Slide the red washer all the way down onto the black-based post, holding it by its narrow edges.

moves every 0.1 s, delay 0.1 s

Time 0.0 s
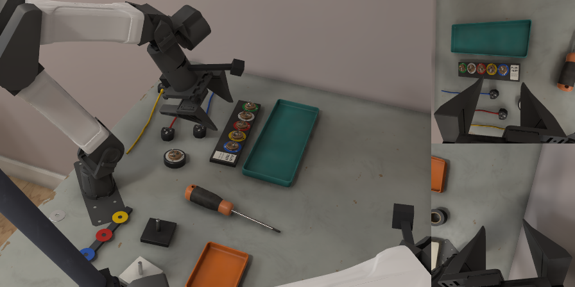C538 R555626329518591538598479503075 L507641454544589514461532414075

hold
L503498494501505501500
L508495485503514503500
L512491475505522504500
L515488469507528504500
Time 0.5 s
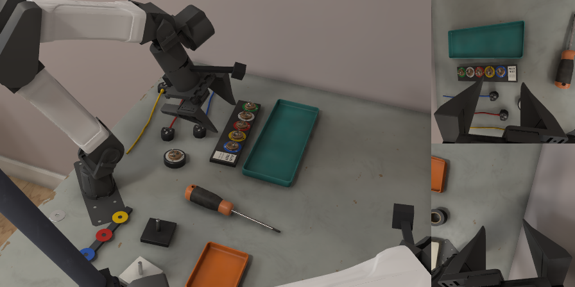C538 R555626329518591538598479503075 L509640450543590511451533419075

L514488463508532504500
L512488460508534504500
L509488457509536504500
L506489456509536504500
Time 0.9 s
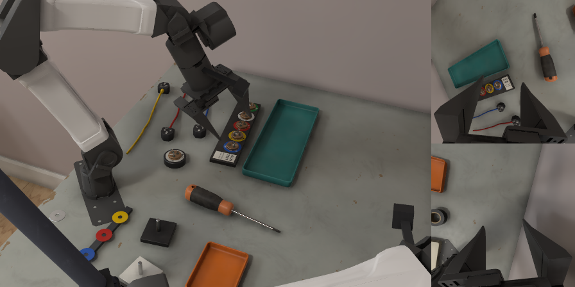C538 R555626329518591538598479503075 L513636435542591501421537450075

L502491455509537503500
L499492455509537503500
L497492456509536502500
L495492457508536502500
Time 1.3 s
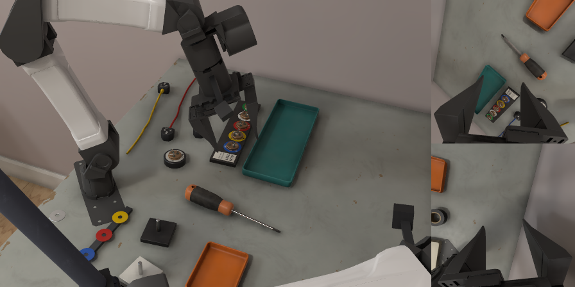C538 R555626329518591538598479503075 L513633418537592492407537498075

L490493459508536502500
L487494462508537501500
L483496464508537500500
L481497466508537500500
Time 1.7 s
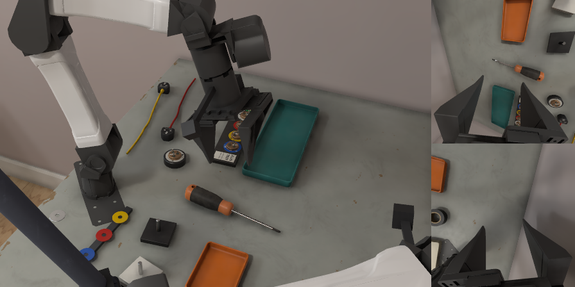C538 R555626329518591538598479503075 L508630402531594485418535545075

L478498468508537500500
L477500473508536499500
L474503476508537499500
L473505479507537499500
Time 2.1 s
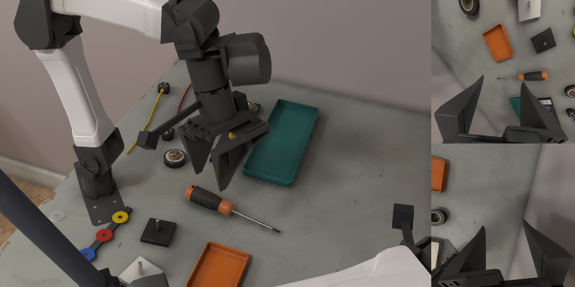C538 R555626329518591538598479503075 L499630391524595481450529582075

L471506481507537499500
L470507485507537499500
L468509488507537499500
L468512492507536499465
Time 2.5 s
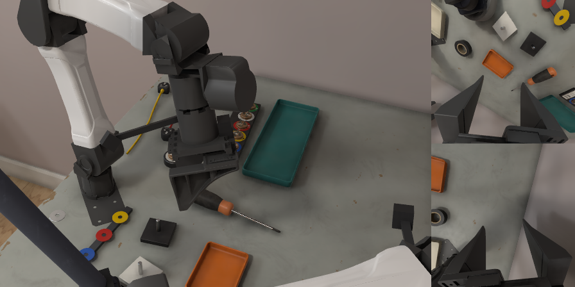C538 R555626329518591538598479503075 L488632384517596478498522597075

L468513494506537499500
L470512496505537498500
L472512498504537497500
L472513499504537496500
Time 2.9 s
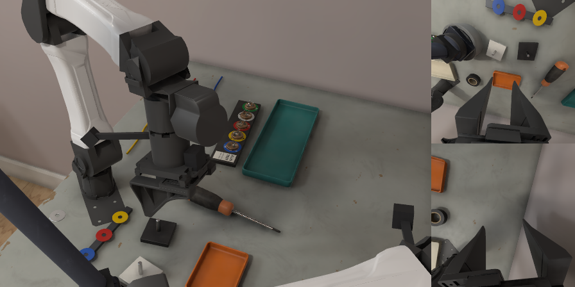C538 R555626329518591538598479503075 L476637382508597479544515588040

L473514501504538496500
L474514502504538497500
L476516504504537497500
L478518506503537497500
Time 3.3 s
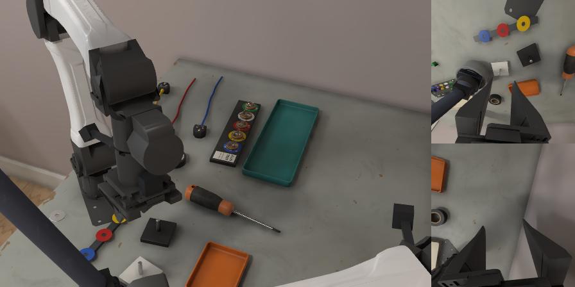C538 R555626329518591538598479503075 L466642382502598482582508556040

L479519508503537496500
L481519509502537496500
L482519509502537497500
L483519509502535497500
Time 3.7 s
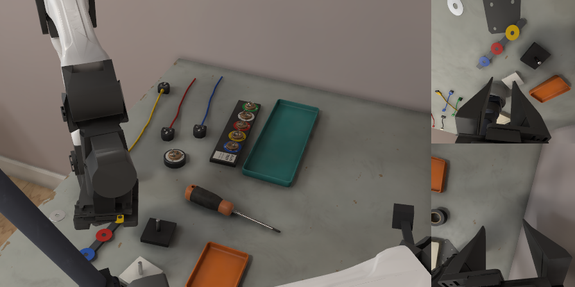C538 R555626329518591538598479503075 L458649386498599485599503510040

L484518508502532498500
L486516508502528498500
L490513507501523498500
L492512505501520498500
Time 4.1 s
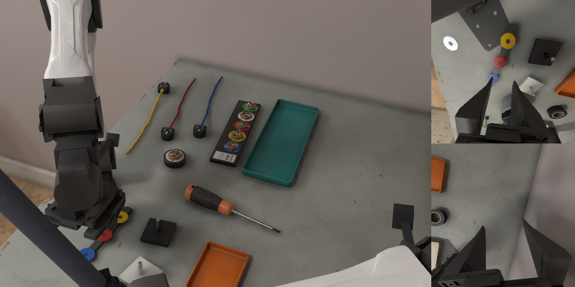C538 R555626329518591538598479503075 L452655389496599489595501470040

L494509504500514499500
hold
hold
hold
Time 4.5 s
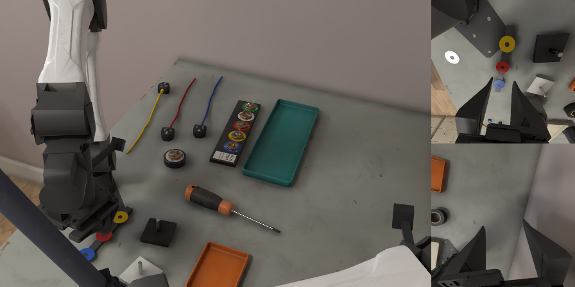C538 R555626329518591538598479503075 L450658390495599490590500456040

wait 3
L503507490502504499500
L505512485503507498500
L501514499505507499500
L497512517504506499500
L496514519
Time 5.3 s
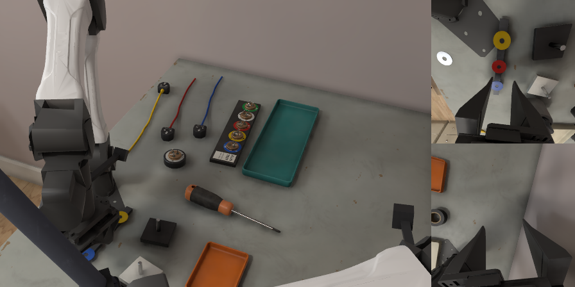C538 R555626329518591538598479503075 L451661388496600495587501451040

L498515510
L500513502
L501509501
L501506501
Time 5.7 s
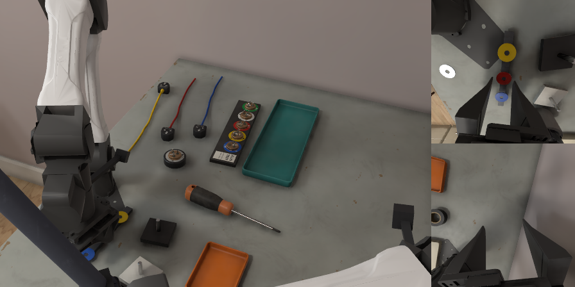C538 R555626329518591538598479503075 L450666392497600497586501449040

hold
hold
L500502502
hold
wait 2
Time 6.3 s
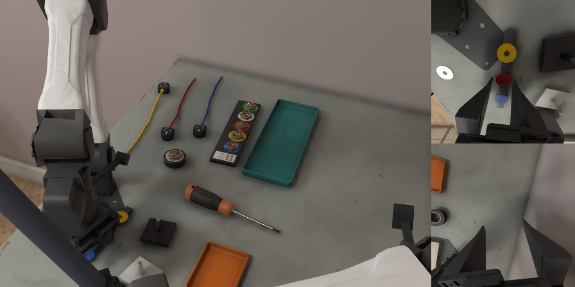C538 R555626329518591538598479503075 L450667392497600497586501448040

L501502503
L501502505501500500481
hold
hold
L501500502
